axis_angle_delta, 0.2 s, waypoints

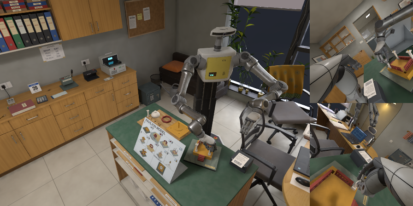R 732 -228 106, 1 6 -100, 44 90 5, 3, tips 18 46 131, 26 67 133, 6 66 130, -11 43 71. L 697 30 232, 28 -31 -91, -62 67 -42, 104, tips 9 10 133, 25 -112 135, 6 -113 135, -11 -113 131. Base. Camera 1665 -641 1183, -83 3 -56, 7 100 -5

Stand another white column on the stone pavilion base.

right position: -0.1 0.1 -0.4; rotation: -0.06 -0.19 0.98 0.5; gripper: 0.0; thumb: 0.2 1.0 -0.5; index: -0.1 -0.6 -0.2; middle: 0.0 -0.5 -0.2; ring: 0.0 0.0 0.0
left position: 0.0 0.0 0.0; thumb: 0.0 0.0 0.0; index: 0.0 0.0 0.0; middle: 0.0 0.0 0.0
base: 0.1 0.0 0.0
